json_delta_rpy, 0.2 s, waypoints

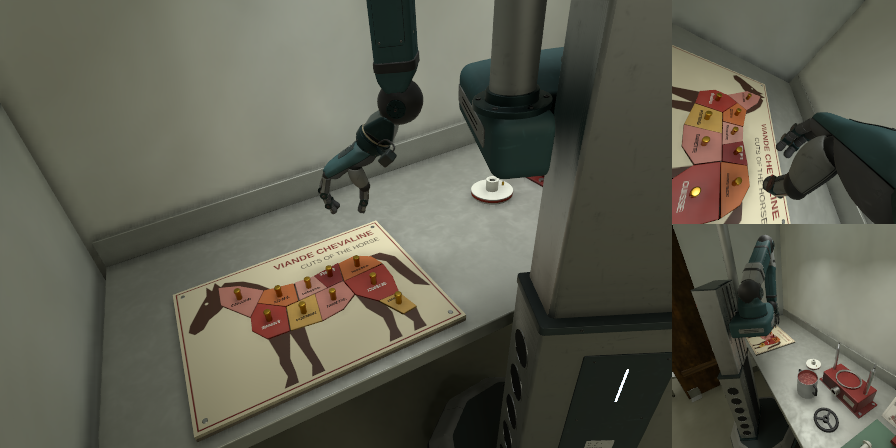R 151 409 165, 0 0 -100, 25 97 0, 40, tips 15 19 125, 24 74 125, 6 74 125. Base. Camera -584 330 637, 81 12 -57, 5 -99 -14

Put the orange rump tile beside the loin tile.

{"done": true}
